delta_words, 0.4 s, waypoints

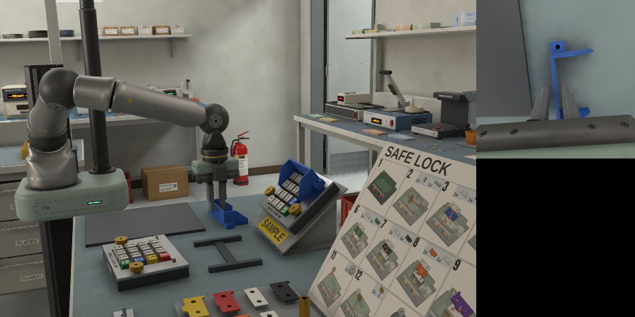R -67 389 1218, 0 100 0, 94 0 35, 18. Base. Camera 428, -1 21 98, 100 3 0

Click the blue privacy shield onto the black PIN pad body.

R right 1 down 4 close 18 B500500500
